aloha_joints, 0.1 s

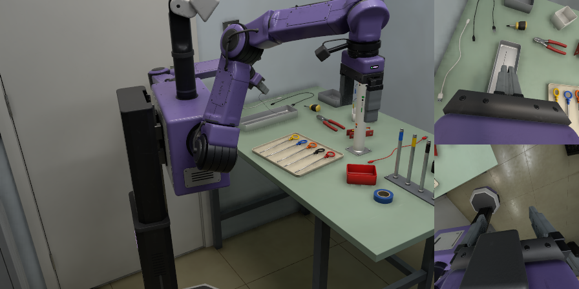R joints 161 -17 -64 83 71 -129 -11, 357 -449 477, 0 0 -100, 0 -100 0, 94. L joints 118 104 65 109 47 66 11, 505 567 156, 64 20 -74, 30 -95 0, 2. Torso joints 703. Base. Camera -170 -1299 882, 20 87 -45, 96 -26 -6
[2.067, 1.820, 1.133, 1.910, 0.829, 1.153, 0.189, 0.03, 2.816, -0.296, -1.124, 1.443, 1.245, -2.259, -0.184, 1.00, 0.703, 0.000, 0.000, 0.000]

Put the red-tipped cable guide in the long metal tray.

[2.021, 1.935, 1.058, 1.994, 0.788, 1.027, 0.231, 0.00, 2.816, -0.297, -1.124, 1.444, 1.245, -2.258, -0.184, 1.00, 0.703, 0.000, 0.000, 0.000]
